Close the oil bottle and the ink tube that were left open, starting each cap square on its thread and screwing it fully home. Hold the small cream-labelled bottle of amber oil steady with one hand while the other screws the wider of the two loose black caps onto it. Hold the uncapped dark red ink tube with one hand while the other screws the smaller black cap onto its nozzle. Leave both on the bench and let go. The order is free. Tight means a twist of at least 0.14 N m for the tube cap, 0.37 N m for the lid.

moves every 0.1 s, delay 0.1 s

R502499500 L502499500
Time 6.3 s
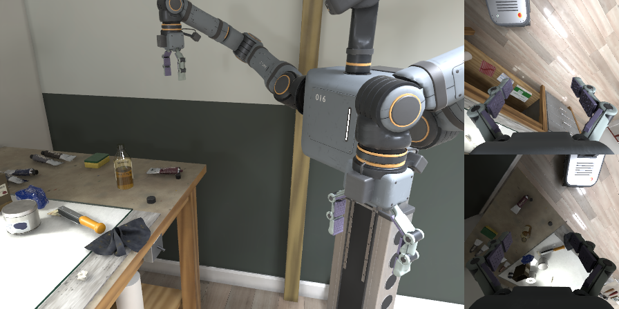C521 R450547551500600500554500416106e512526588 L550584366500600500554500416106e625502386

R502497500 L501497500
R502492500e500491500 L501492500e499492500
R502484501e500484500 L501484500e499484500
R502475501e501474499 L502475500e499476501
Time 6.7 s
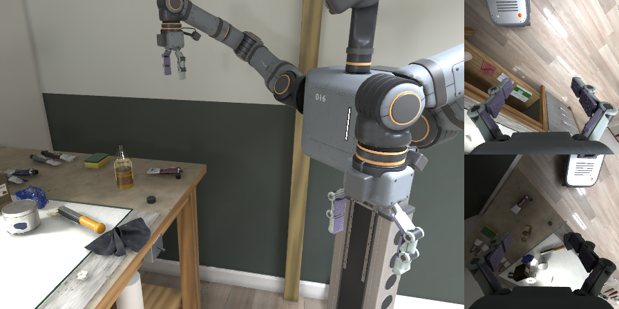C521 R450546551500600500554500416106e512525588 L550582366500600500554500416106e625501386

R502467500e504463497 L502468500e499471503
R501467500e503463497 L502468500e499470502
R501468500e502465498 L502468500e499470502
R501471500e500470499 L502471500e499471500
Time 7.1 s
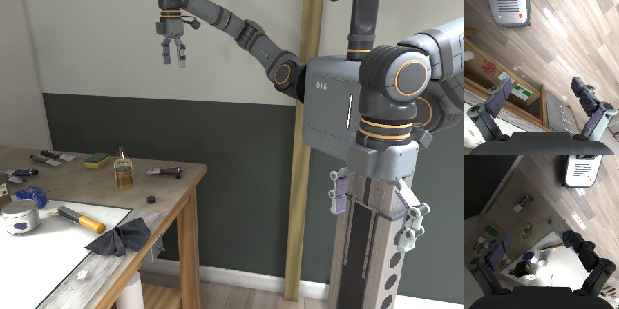C521 R450537551501600500554500416106e513515588 L550573366500600500554500416106e625493386

R501472500e500472500 L501472500e499471500
R501472500e500472500 L501472500e499471500
R502471500e500472500 L501472500e499472500
R502471500e500472500 L502472500e499472500
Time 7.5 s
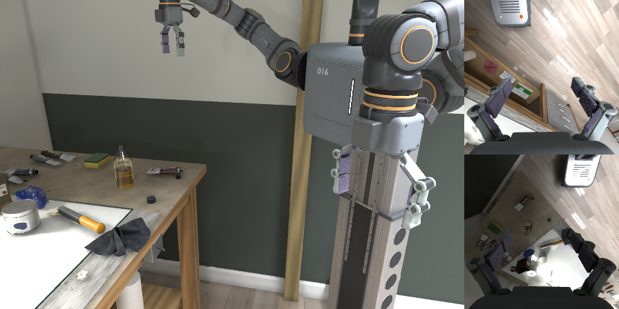C521 R450528551501600500554500416106e513506587 L550564366500600500554500416106e625484387

R502471500e500472500 L502472500e499472500
R502475500e497477501 L502475500e499473498
R502481500e495486503 L502481500e498477497
hold
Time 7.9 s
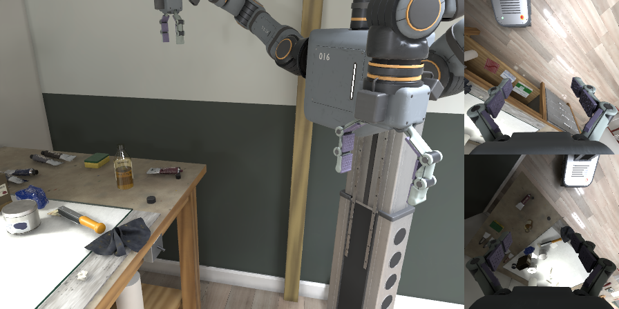C521 R450519551500600500554500416106e513497588 L550555366500600500554500416106e625475386

hold
hold
R502498501
hold
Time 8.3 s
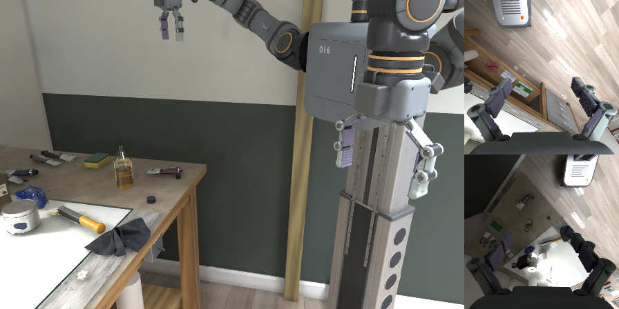C521 R449517550500600500554500416106e512496588 L550554366500600500554500416106e625471385

hold
hold
L500499500500500501500
L497497496500498503500
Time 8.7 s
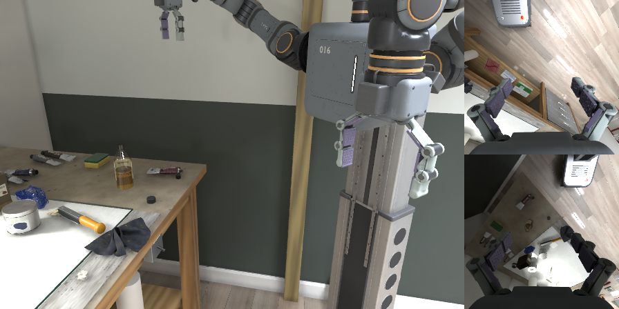C521 R450517551500600500554500416106e512496588 L550553366500600500554500416106e625472386

L493494491501496507500
L489490483502493511500
L484486475503490516500
L481483467505486520500
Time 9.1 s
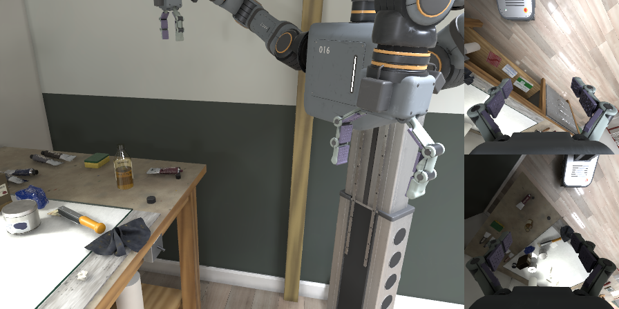C521 R449517551501600500554500416106e512496588 L547552363492600501558505418106e627474384

L479481460506483524500
L480480453508480527500
L481482448510478528500
L483486445513476529500
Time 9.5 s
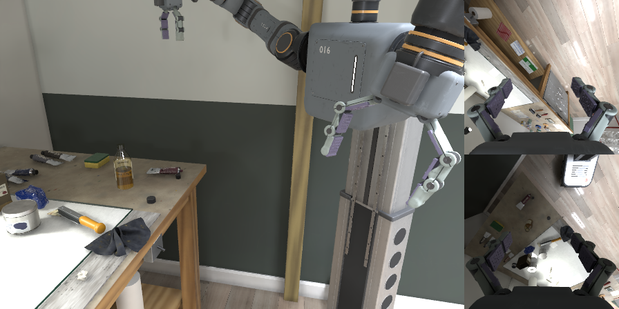C521 R450517551501600500554500416106e512496588 L540545349466594504568528432106e634487377

L485492444516476528500
L487499445518476528500
L487507448520476526500e496578486
L486515454521477524500e488578490
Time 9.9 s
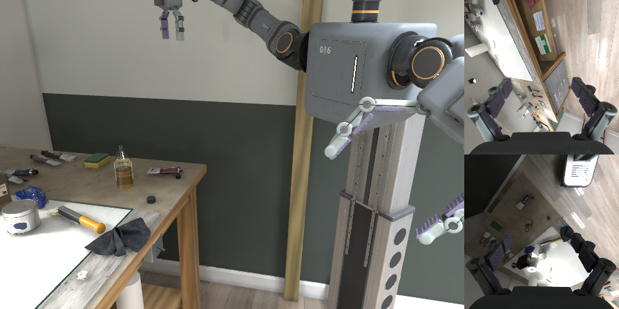C521 R450517550501600500554500416106e512496588 L535543331437577507568560458106e638509371

L485521460521479520500e483571494
L484525468521482517500
L483527476520485515500
L483526483517488512500
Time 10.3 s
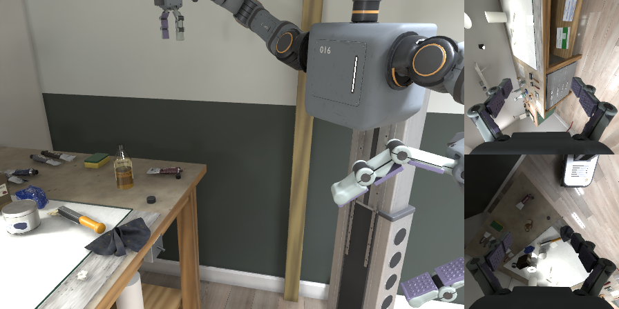C521 R450517550500600500554500416106e512496588 L530550318420559508558581490106e634533368

L486522489514491509500
L489516493510494506500
L494510497506496504500
hold
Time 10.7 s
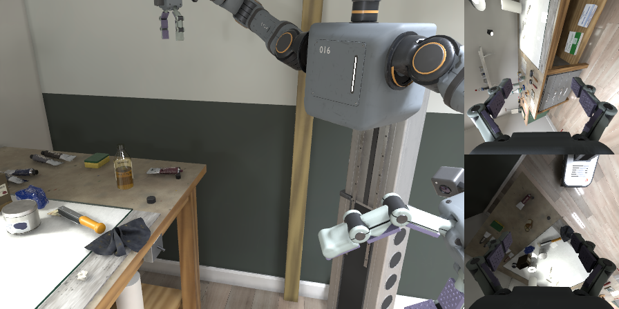C521 R450517550500600500554500416106e512496588 L525557314413549509550586509106e628545369

hold
hold
hold
hold
hold
